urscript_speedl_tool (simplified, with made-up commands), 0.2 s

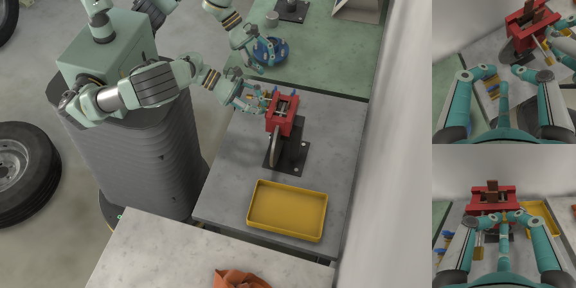R 60 977 808, 84 40 -35, -52 45 -73, 7, tips 0 -10 144, 11 6 145, -10 6 145. L 74 956 954, 54 69 -48, -44 -25 -86, 30, tips 0 23 147, 20 -12 146, -20 -12 147. Base. Camera 1217, -6 82 57, 100 7 0

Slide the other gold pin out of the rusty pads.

right: speedl(in_tool([-0.006, 0.002, -0.017, 0.00, 0.00, 0.00]), a=5)
right: rq_move(212)
right: set_thumb([0.000, -0.014, 0.009])
right: set_index([0.011, 0.005, 0.015])
right: set_middle([-0.011, 0.006, 0.016])
left: speedl(in_tool([-0.001, 0.001, -0.003, 0.00, 0.00, 0.00]), a=5)
left: rq_move(200)
left: set_thumb([0.000, 0.000, 0.000])
left: set_index([0.000, 0.000, 0.000])
left: set_middle([0.000, 0.000, 0.000])
set_base([0.000, 0.000, 0.00])
